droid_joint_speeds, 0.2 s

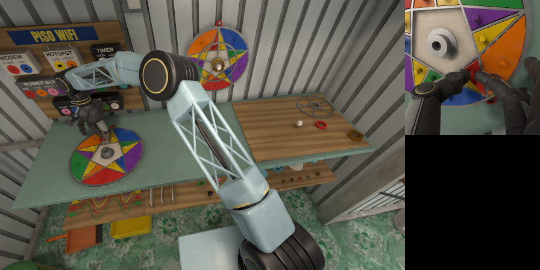R joints -22 57 36 63 -27 73 6, 689 544 57, -10 -1 -99, 65 75 -8, 6, tips 0 -16 175, 30 94 176, 0 13 178, -30 100 175. Torso joints 334. Base. Camera 17 189 723, 65 -13 -75, -19 -98 0

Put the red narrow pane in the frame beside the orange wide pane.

[0.01, -0.02, 0.00, 0.06, -0.01, -0.07, 0.01, 1.00, 0.000, 0.000, 0.000, 0.000, 0.000, 0.000, 0.000, 0.000, 0.000, 0.000, 0.000, 0.000, 0.000, 0.000, 0.000, 0.00]
